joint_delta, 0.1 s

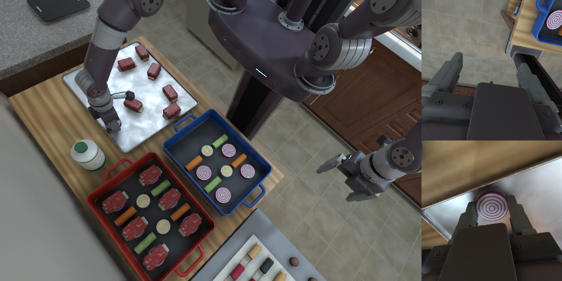R joints 2 69 22 54 0 36 8, 551 -206 21, -1 0 -100, -17 -98 0, 52. L joints 59 15 20 122 0 23 -58, 216 445 231, 0 0 -100, 1 -100 0, 94. Torso joints 865. Base. Camera 638 256 774, -38 -21 -90, -72 67 15

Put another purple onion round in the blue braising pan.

R499459507528500505502497 L501500500500500499499500 B500500500
